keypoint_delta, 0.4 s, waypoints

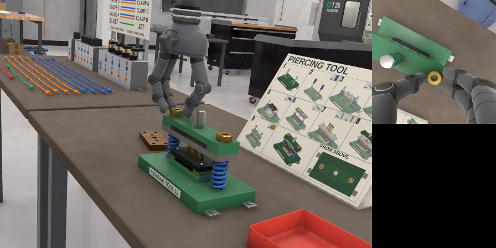R 3 207 902, 0 100 0, -82 0 57, 31, tips 0 -28 177, 15 27 178, -15 26 178. Base. Camera 360, 3 27 96, 99 -10 0

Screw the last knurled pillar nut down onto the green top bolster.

R500499502503501539496501462t500500500i500500500m500500500 B500500500
